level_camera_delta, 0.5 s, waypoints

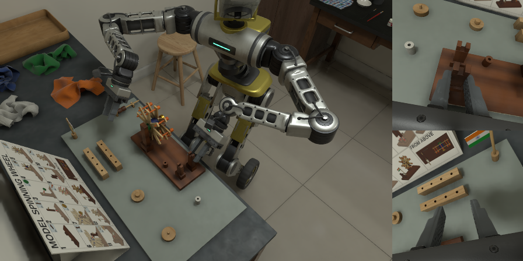R -301 803 730, -38 76 -52, -55 26 79, 40. L 8 850 586, -56 65 -51, -67 1 75, 21. Base. Camera 938, 1 77 64, 100 -2 0

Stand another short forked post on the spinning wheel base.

R500501499500500500500 L500518499501500499479 B500500500
